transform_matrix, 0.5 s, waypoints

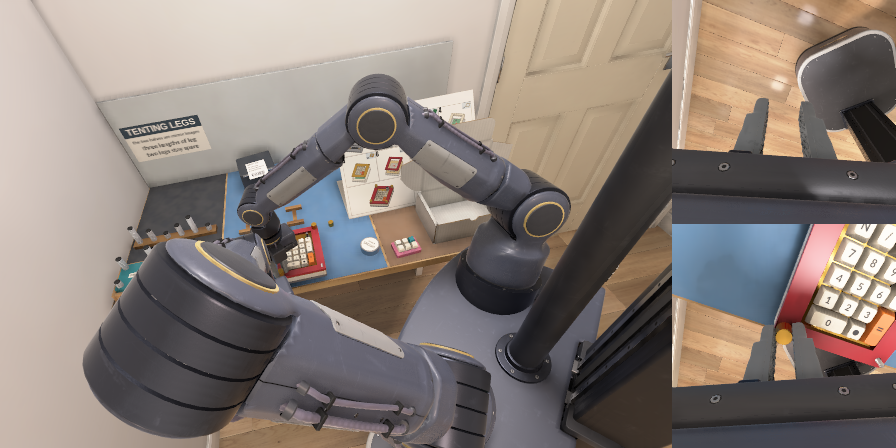R 517 54 907, 0 0 -100, -33 -94 0, 15. L 382 202 974, 0 0 -100, -50 -87 0, 27. Base. Camera 49 366 1590, 45 -54 -71, -82 -56 -10
right matrix: 0.944 -0.331 0.003 0.517 -0.331 -0.944 0.001 0.054 0.002 -0.002 -1.000 0.907; gripper: 0.015
left matrix: 0.867 -0.498 -0.001 0.382 -0.498 -0.867 -0.001 0.202 -0.001 0.001 -1.000 0.974; gripper: 0.027
base: 0.000 0.000 0.000

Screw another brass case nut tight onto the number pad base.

right matrix: 0.008 -1.000 -0.005 0.518 -1.000 -0.008 -0.005 0.054 0.005 0.005 -1.000 0.907; gripper: 0.008
left matrix: 0.867 -0.498 -0.001 0.383 -0.498 -0.867 -0.001 0.202 -0.001 0.001 -1.000 0.974
